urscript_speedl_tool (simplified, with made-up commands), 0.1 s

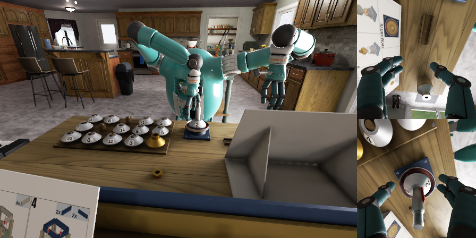R 66 319 770, -1 100 1, 43 0 90, 91, tips 0 -55 146, 12 53 147, -12 53 147. L 350 220 627, -1 100 0, 1 0 100, 57, tips 0 37 146, 12 -37 147, -12 -37 147. Base. Camera 423, 0 42 91, 100 0 0

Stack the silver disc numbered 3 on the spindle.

right: speedl(in_tool([0.160, -0.146, -0.010, 0.02, -0.01, 0.26]), a=5)
right: rq_move(70)
right: set_thumb([0.000, 0.000, 0.000])
right: set_index([0.000, 0.000, 0.000])
right: set_middle([0.000, 0.000, 0.000])
left: speedl(in_tool([0.000, 0.000, 0.000, 0.00, 0.00, 0.00]), a=5)
left: rq_move(141)
left: set_thumb([0.000, 0.000, 0.000])
left: set_index([0.000, 0.000, 0.000])
left: set_middle([0.000, 0.000, 0.000])
set_base([0.000, 0.000, 0.00])
